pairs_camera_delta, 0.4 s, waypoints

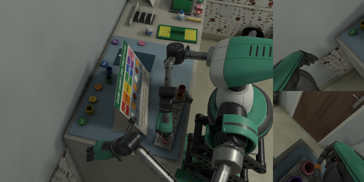R 139 205 1209, -1 60 80, -6 80 -60, 5, tips 17 32 107, 18 59 109, 7 44 63, -10 43 56, -22 42 51. L -120 254 1011, -2 61 79, 97 21 -14, 96, tips 15 12 123, 21 -106 124, 4 -106 125, -13 -107 122, -28 -104 102. Base. Camera 1172, 2 -61 -79

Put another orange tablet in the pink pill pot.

R: position x=+1 y=+8 z=-7 rotation rx=-0.4 ry=-0.5 rz=-0.4 grip=-5 thumb thumb_x=+0 thumb_y=+10 thumb_z=-5 index index_x=+2 index_y=-10 index_z=-6 middle middle_x=+0 middle_y=+0 middle_z=+0 ring ring_x=+0 ring_y=+0 ring_z=+0 little little_x=+0 little_y=+0 little_z=+0 | L: position x=+0 y=+0 z=+0 | base forward=+0 left=+0 turn_left=+0.0
